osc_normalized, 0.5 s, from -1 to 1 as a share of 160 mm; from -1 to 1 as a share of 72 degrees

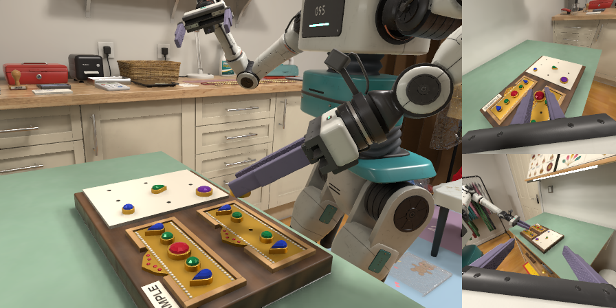R 412 -151 327, 22 90 -39, 89 -35 -30, 128. L 435 370 109, 73 -40 -56, -48 -88 0, 30. Base. Camera 572 832 300, -24 -93 -29, -97 24 3

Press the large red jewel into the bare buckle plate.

[0.000, 0.000, 0.000, 0.000, 0.000, 0.000, -1.00, -0.090, 0.073, -0.048, 0.000, 0.000, 0.000, 0.68, 0.000, 0.000, 0.000]
